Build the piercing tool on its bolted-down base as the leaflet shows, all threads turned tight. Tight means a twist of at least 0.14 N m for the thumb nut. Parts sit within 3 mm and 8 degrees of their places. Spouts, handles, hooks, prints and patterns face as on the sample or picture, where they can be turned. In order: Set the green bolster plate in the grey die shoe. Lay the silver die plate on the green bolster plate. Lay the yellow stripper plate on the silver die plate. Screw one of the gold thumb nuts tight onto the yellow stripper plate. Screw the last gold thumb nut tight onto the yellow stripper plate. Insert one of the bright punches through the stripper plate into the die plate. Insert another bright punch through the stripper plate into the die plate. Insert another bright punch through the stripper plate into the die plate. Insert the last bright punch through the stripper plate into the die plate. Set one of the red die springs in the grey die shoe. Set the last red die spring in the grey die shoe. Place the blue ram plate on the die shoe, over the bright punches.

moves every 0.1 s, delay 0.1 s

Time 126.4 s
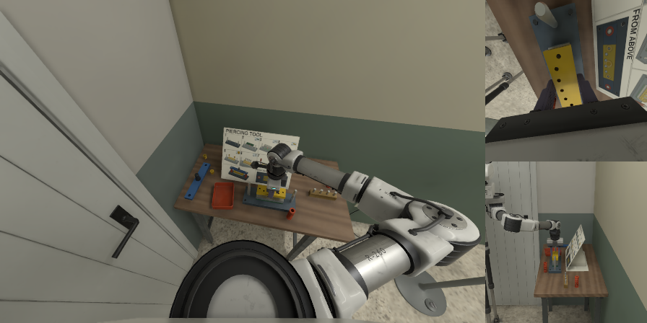C549 R531658345501600501520499598041e585578276 E500549

R501499501
R500498501500501500500
hold
R499498500501499500500
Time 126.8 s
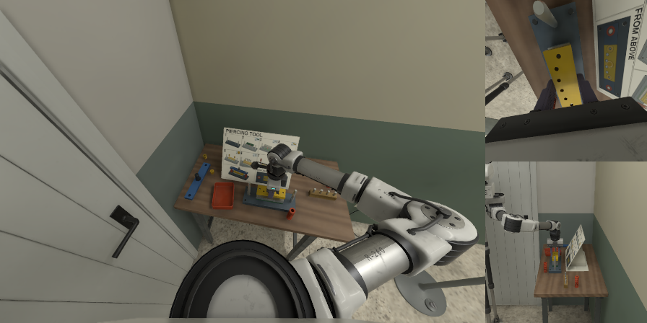C549 R531659345500600500520500598041e585579276 E500549

hold
R500498499501501500500
hold
R500499500500500500500
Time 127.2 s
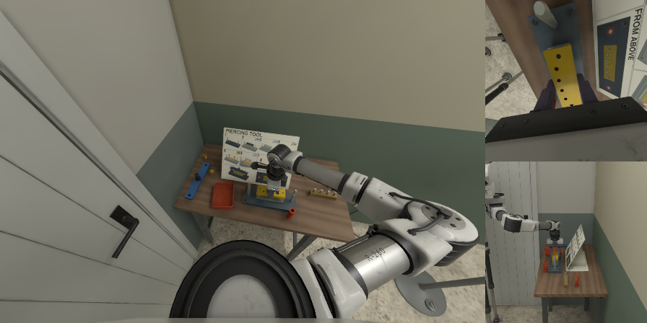C549 R531659345501600501520499598041e585579276 E500549

R500500501
R500501501
R500502500
R500503500
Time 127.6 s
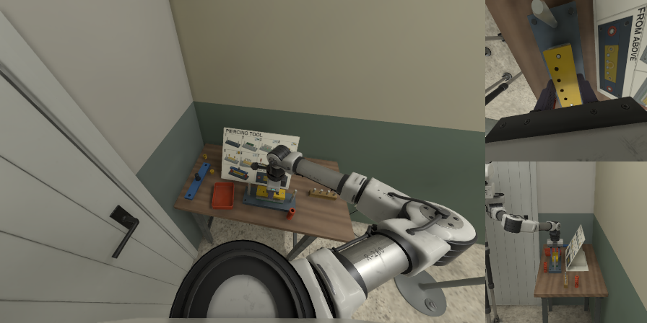C549 R531660345501600501520499598041e585579276 E500549

R500503500
R500503500
R500503500
R500503500
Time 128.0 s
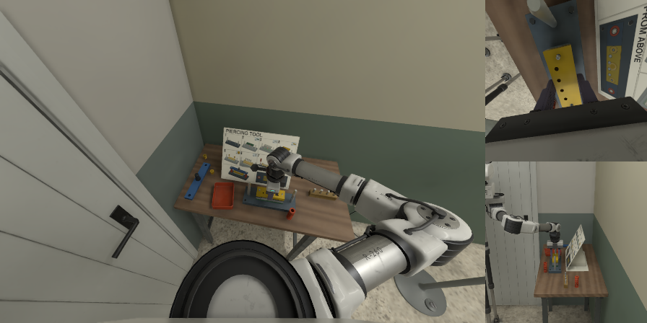C549 R531663345501600501520499598041e585580276 E500549

R500503500
R500503500
R501504500
hold
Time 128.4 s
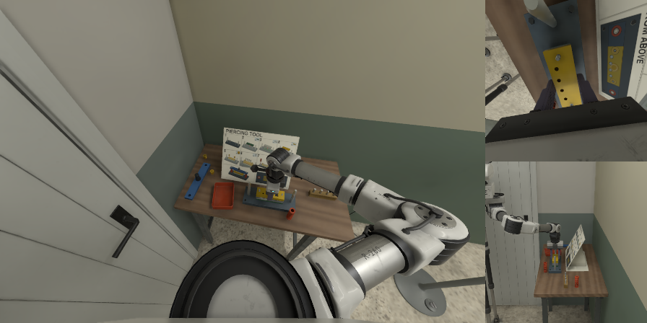C548 R531664346500600501520499598041e585581277 E500549

R500498500
hold
hold
hold
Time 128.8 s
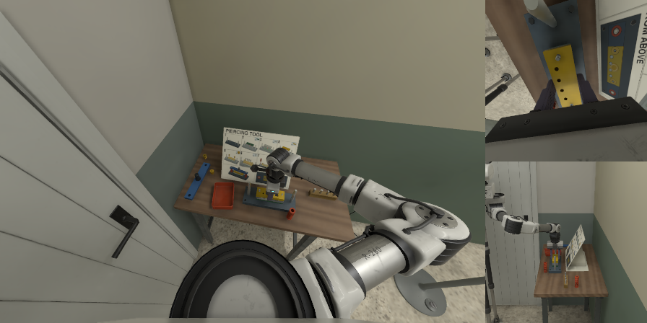C549 R531664345501600501520499598041e585581277 E500549

R500498500500500500500
hold
R501500500500500500510
R501500500500500500506
hold
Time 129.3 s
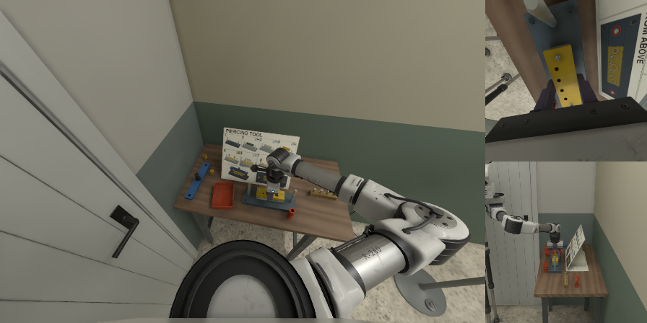C549 R531664345500600501520499598041e585581277 E500549

hold
hold
hold
R500495500
R500486500
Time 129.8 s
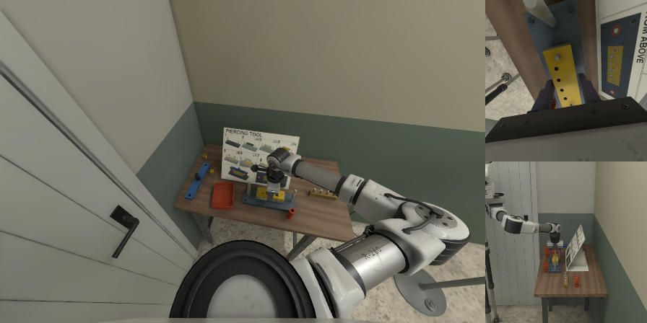C549 R531664345501600501520499598047e585581277 E500549

R498473501
R495463502
R489459506500499500500
R482463510
